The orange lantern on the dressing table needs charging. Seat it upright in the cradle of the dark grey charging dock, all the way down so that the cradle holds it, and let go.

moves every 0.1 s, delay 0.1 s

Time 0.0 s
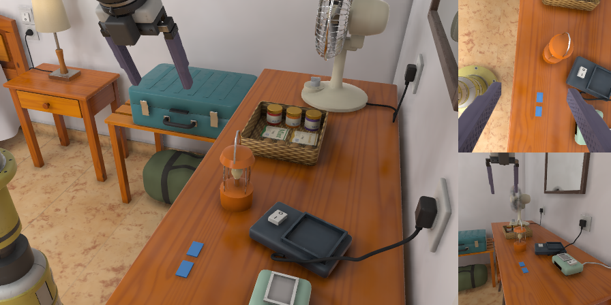C533 R475569402519593533594492467080e396496404

hold
R501501502498496499500
R503504505496490498500
R507508509492481495500
R510512513487472493500
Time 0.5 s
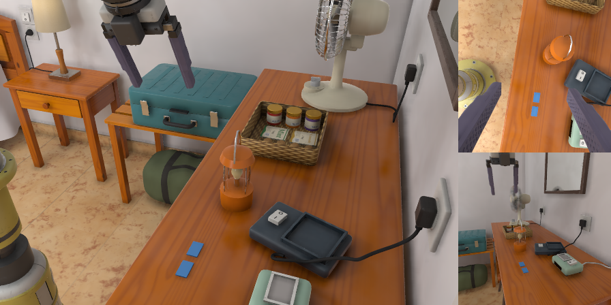C533 R477571404518594529598487483080e397496405

R511515516484466491500
R512518516484463490500
R512520515484463490500
R512521514484463489500
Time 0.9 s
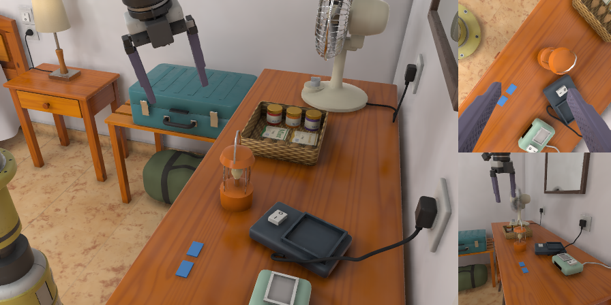C533 R482579411519597516589476539080e400497409

R512521514484463488500
R512522513483463488500
R512523513483463488500
R511524512484463488500
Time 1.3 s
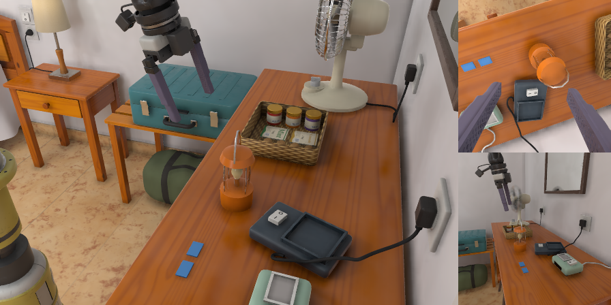C533 R487588416530595505548480585080e401499413

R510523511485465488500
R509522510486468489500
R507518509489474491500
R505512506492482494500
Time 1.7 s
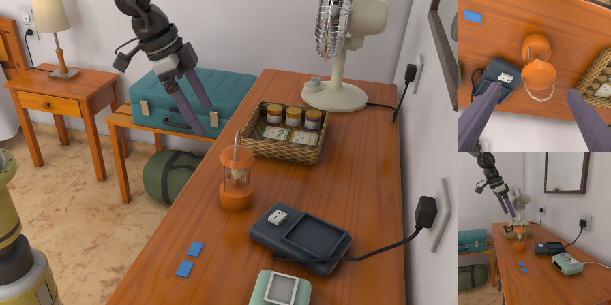C533 R491598421544590503501496600080e403501414

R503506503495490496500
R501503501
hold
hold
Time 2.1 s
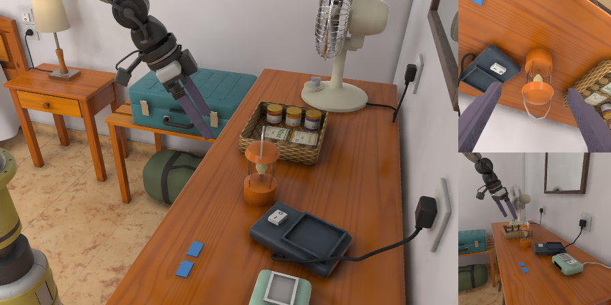C533 R492600422546588503492501600080e404502415

R509504502
R520509504500499500500
R532516507
R540521508501499500500
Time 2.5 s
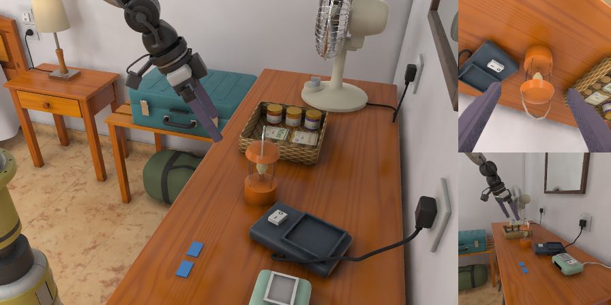C533 R500603423546589504491501600080e412505416

R540524508
R536525507
R528527505
R521527503
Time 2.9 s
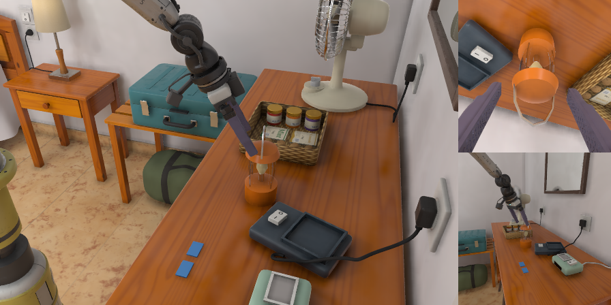C533 R515615426546589505491500600080e428515418

R516525502
R512522502
R510518501
R508515501
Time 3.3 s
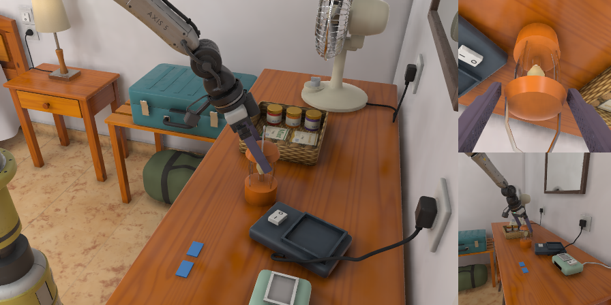C533 R521624427546589505491500600080e436523418

R505510500
R503506500
R502503500
hold
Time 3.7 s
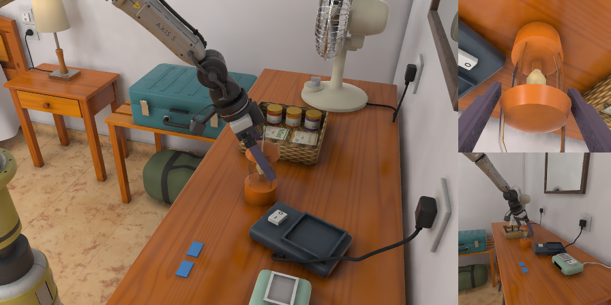C533 R523628427546589505491500600080e438525419

hold
R500500500499499500480
hold
R500500500500500500500
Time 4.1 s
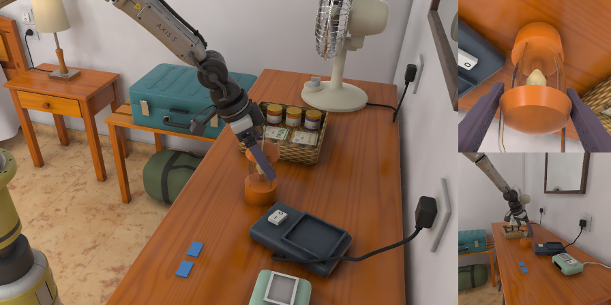C533 R523628427546589504490500599071e438525419

hold
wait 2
R499492500
R499483500
R502472500
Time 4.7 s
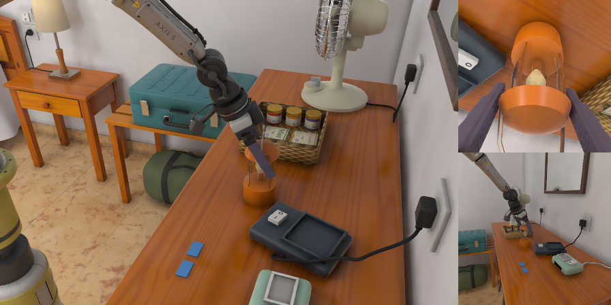C533 R523625427546589504490500600071e437523419

R501467500
R500471500
R500482500
R500492500
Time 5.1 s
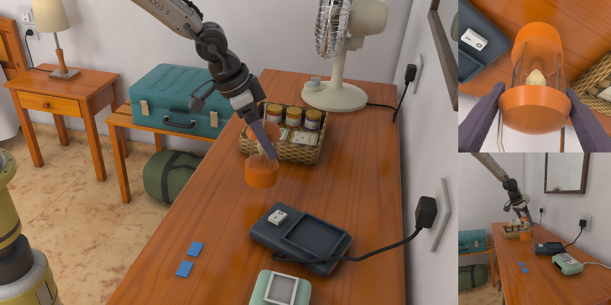C533 R523614427546589504490500600071e433518418

hold
hold
R504499493500501500500
R509497485500503500500
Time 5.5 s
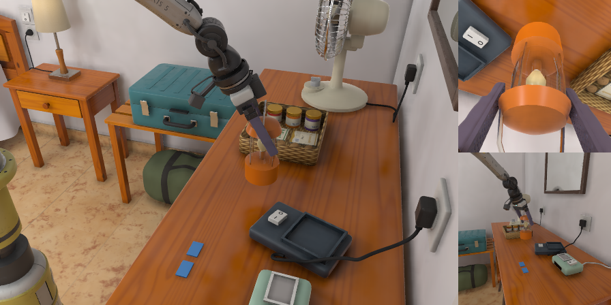C533 R523613426546589504491500600071e433518418

R515495473500506500500
R520494463500507500500
R524494457500508500500
R525495455500508499500
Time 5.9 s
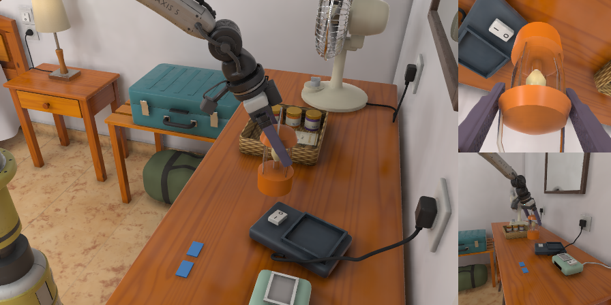C533 R532611411546589500500500600071e438522412

R525496455500508499500
R524498457500508500500
R521502462500507500500
R517507468499505499500
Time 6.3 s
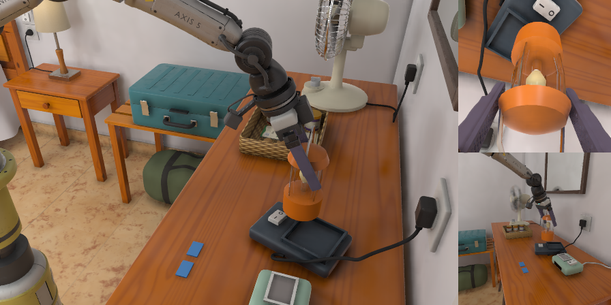C533 R542611393546589495512500599071e445529404

R511509480
R506509490500501500500
R503505497
hold
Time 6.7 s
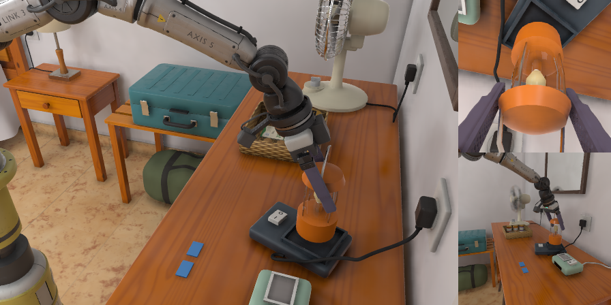C533 R545615387546589493514500599071e448534401

hold
hold
R499501500
R499503500
R500504499
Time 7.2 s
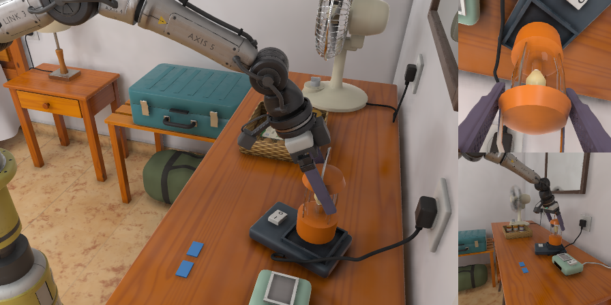C533 R545615387546589493514500599071e448534401

R500505499
R500505500
R500505500
R500505500
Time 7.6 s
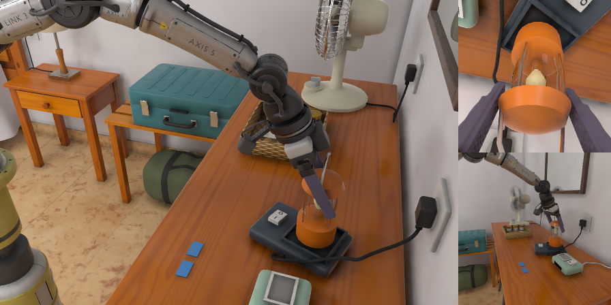C533 R545618387546589493514500599071e449535401

R500505500
R499505500
R499506500
R500504500
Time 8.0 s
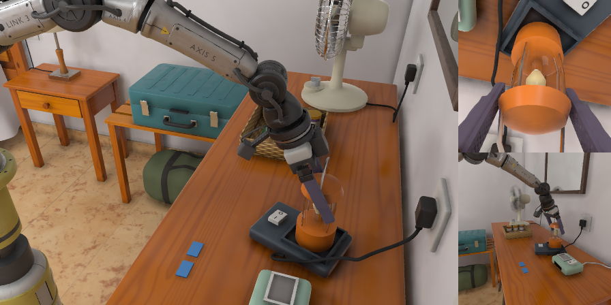C533 R545620387546588493514500599071e450536401

hold
hold
R500499500
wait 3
R500500500500500500510
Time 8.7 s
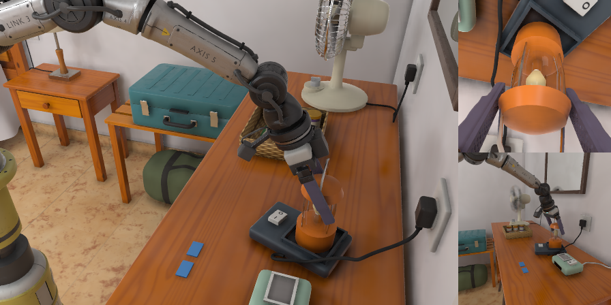C533 R545620387546589493514500599071e450536401

hold
hold
hold
R499499500
R496495501
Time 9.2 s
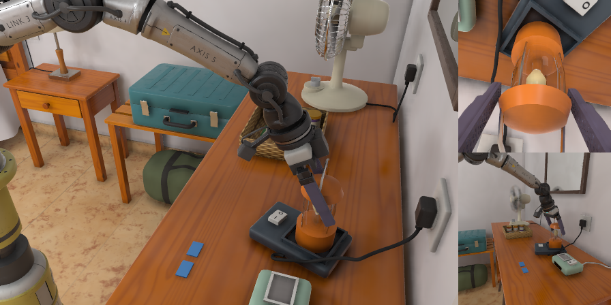C533 R545620387546589493514500599080e450536401

R491487502
R486475502
R483465502
R481459503
